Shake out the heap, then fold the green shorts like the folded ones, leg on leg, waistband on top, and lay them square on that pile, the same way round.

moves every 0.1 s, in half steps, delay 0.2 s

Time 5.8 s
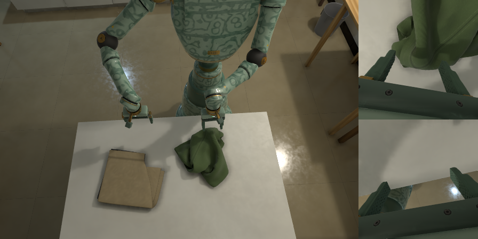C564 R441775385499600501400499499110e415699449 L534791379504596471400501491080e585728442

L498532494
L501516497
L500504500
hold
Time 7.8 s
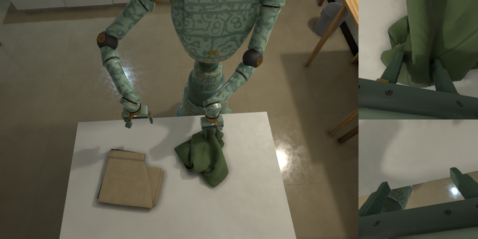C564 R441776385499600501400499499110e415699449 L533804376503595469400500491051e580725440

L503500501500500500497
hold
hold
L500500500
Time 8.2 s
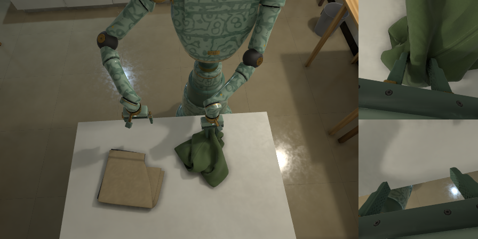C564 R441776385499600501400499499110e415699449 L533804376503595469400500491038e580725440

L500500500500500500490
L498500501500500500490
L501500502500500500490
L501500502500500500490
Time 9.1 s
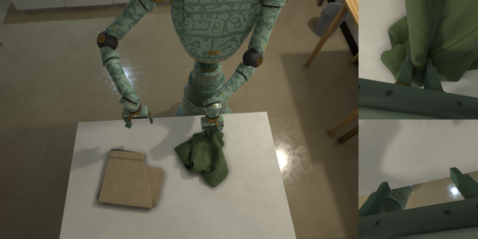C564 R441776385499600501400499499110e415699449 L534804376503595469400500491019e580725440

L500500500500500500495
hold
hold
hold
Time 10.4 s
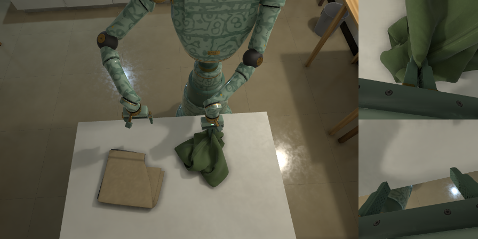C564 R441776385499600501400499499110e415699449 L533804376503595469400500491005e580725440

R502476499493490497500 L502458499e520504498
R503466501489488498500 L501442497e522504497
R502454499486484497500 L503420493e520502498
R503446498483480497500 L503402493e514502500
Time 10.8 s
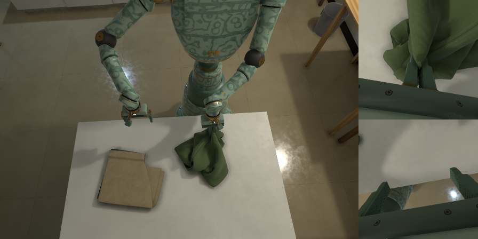C564 R441772385501600497400501494110e414698450 L534798375503595469400500491005e583726440

R505442497482478495500 L503394493e508500497
R506442498482476495500 L504394495e499498496
R508442497482476495500 L504394492e491494494
R508442497482478495500 L504394492e483490493
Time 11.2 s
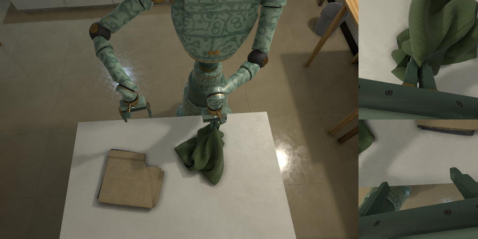C564 R442762384504599487402501482110e409692455 L534780374502595469400500491005e586726440

R508444497482478495500 L504396492e476488490
R508444497482476495500 L505396494
R509444499483476493500 L507394493
R510444498483476490494 L507394493499500498500
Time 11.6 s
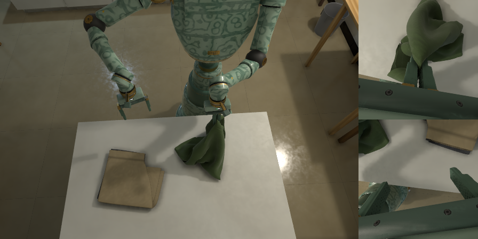C564 R443749383511596474407501463110e404685460 L535756372502595469400500491005e584725438

R510444498484476487500 L507396493499502498500e456474486
R512448499486478487500 L510402493e473470475
R509466499492486491500 L505434494e508472465
R504486499 Le542478459
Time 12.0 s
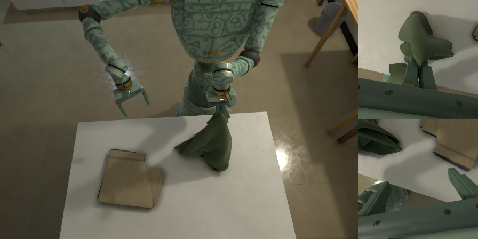C564 R445738383524591466415502448104e401678465 L537734370502595469400500492005e575721436

L502496499500500500500e569476452
Le578466448
Le577452446
L499500503e573442447
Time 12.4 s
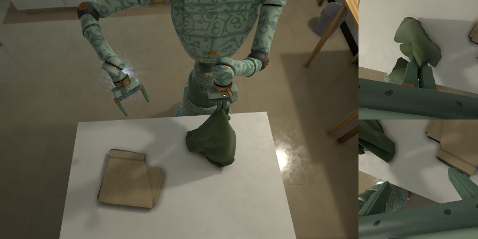C564 R446735383528589465417504444104e400676467 L537729370503595468400500492005e581715428

Le565432450
R501500502 Le559426455
Le549420459
R501494502497498499495 L502490499501502502500e541414464
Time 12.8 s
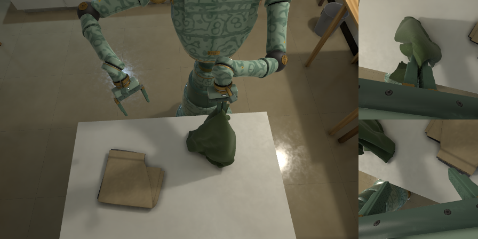C564 R446735383528589465417504444104e400676467 L537729370503595468400501492005e596704417

R507474500494488495500 L508452497e532412468
R513456501490480490497 L515416494498504501500e525418476
R516446501486476487500 L519398492e519426482
R518442502485474486496 L520394491
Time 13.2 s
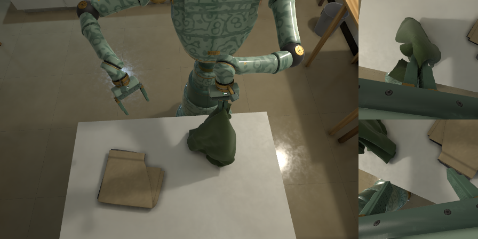C564 R447732382532588464420504440096e400674467 L538723369502595468400500493005e604687409

R518444502485474486500 L523394491500502500500
R520446501485474486496 L524394493497504499500
R520446501485476486500 L526396492497504499500
R521446502487476485496 L528396491e517434503
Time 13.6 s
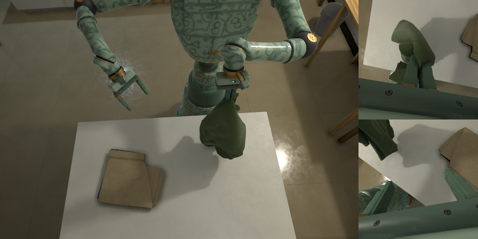C564 R451720383547580463433504426088e399670470 L543701367501595467400500495005e608671406

R521446502487474485500 L529396492500504500500e513438505
R521448502486476487497 L529400492
R518456502488480489500 L526416492497502499500
R514466503492484491500 L521432495497502499500
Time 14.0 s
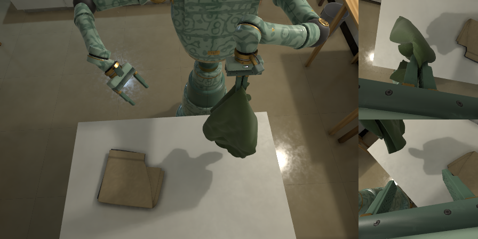C564 R454710383560572465446503416084e398668471 L548683366501594467400500497005e611657407

R509478503494488492500 L515452497
R507486503497492495500 L510468498
R504492502 L504486499
R503496501
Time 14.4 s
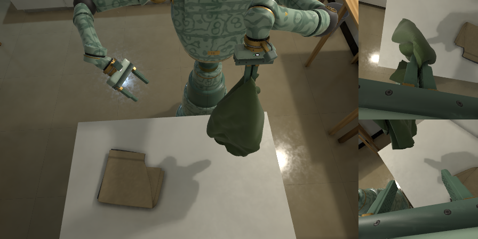C564 R458703383569565468458500409081e398668470 L553668364500594466400500499005e613646408

hold
hold
hold
hold
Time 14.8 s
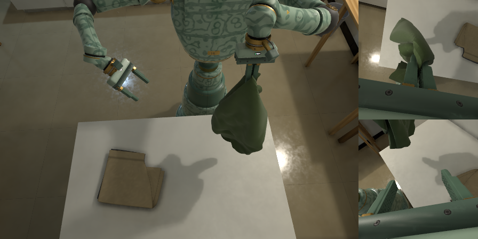C564 R458702383570564468458500409081e399669470 L553667364501594466400500499005e613645409

R498498501
hold
R499498503
hold
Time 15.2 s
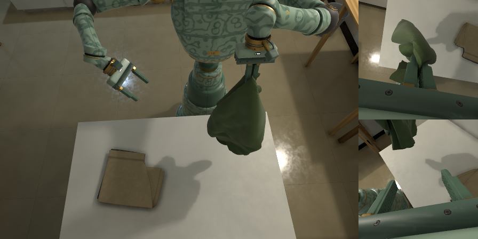C564 R458702383570564468458500409081e399669470 L553667364501594466400500499005e613645409

hold
hold
hold
hold
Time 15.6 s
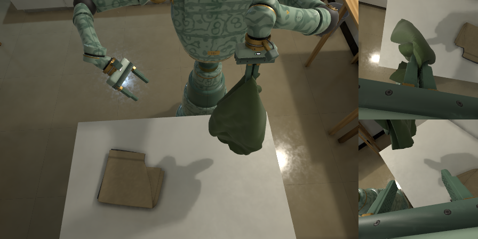C564 R458702383570564468458500409081e398668470 L553667364501594466400500499005e613645409

hold
L501496502
hold
hold
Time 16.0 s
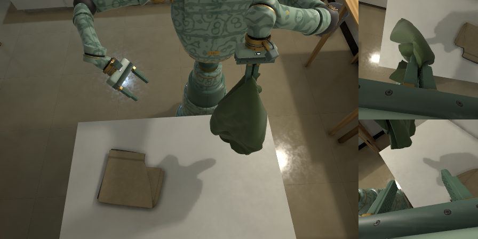C564 R458702383570564468458500409081e398668470 L553667364501594466400500499005e613645409

hold
hold
hold
hold
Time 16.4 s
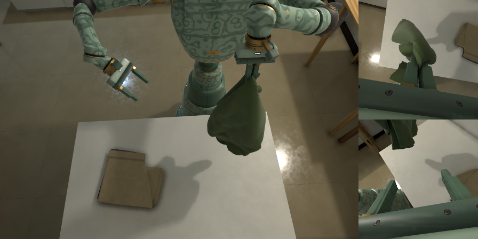C564 R458702383570564468458500409081e398668470 L553667364501594466400500499005e613645409

hold
hold
hold
hold
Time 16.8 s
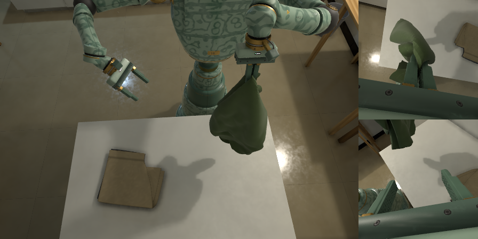C564 R458702383570564468458500409081e398668470 L553667364501594466400500499005e613645409

hold
hold
hold
hold
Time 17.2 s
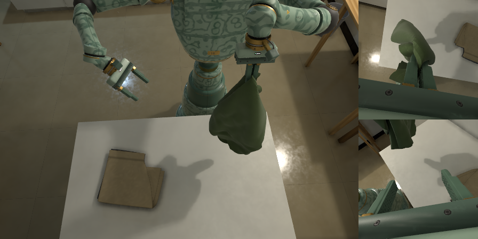C564 R458702383570564468458500409081e398668470 L553667364501594466400500499005e613645409

hold
hold
hold
hold
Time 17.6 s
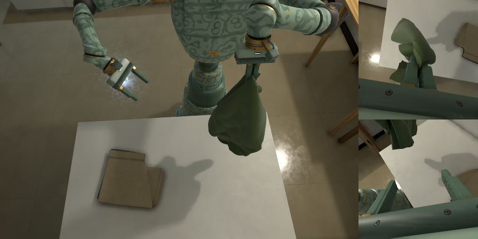C564 R458702383570564468458500409081e398668470 L553667364501594466400500499005e613645409

hold
hold
hold
hold
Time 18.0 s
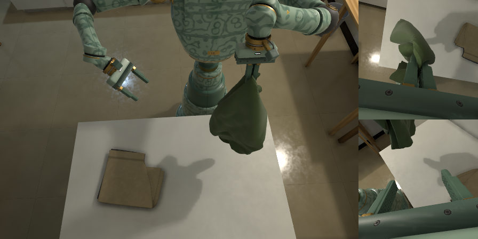C564 R458702383570564468458500409081e398668470 L553667364501594466400500499005e613645409

hold
hold
hold
hold
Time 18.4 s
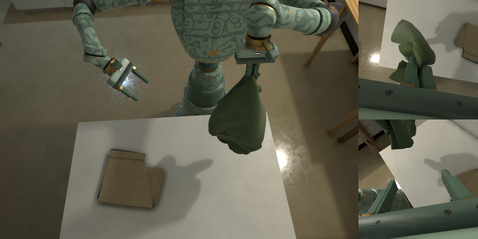C564 R458702383570564468458500409081e398668470 L553667364501594466400500499005e613645409

hold
hold
hold
hold
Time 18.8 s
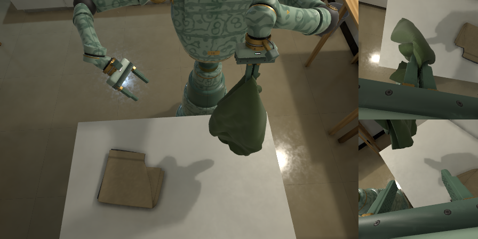C564 R458702383570564468458500409081e398668470 L553667364501594466400500499005e613645409

hold
hold
hold
hold
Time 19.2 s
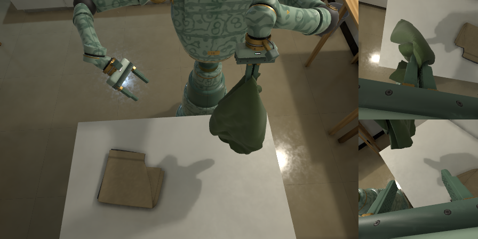C564 R458702383570564468458500409081e398668470 L553667364501594466400500499005e613645409

hold
hold
hold
hold
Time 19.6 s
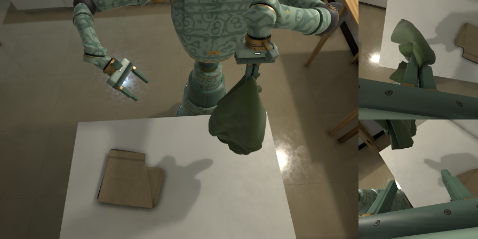C564 R458702383570564468458500409081e398668470 L553667364501594466400500499005e613645409

hold
hold
hold
hold
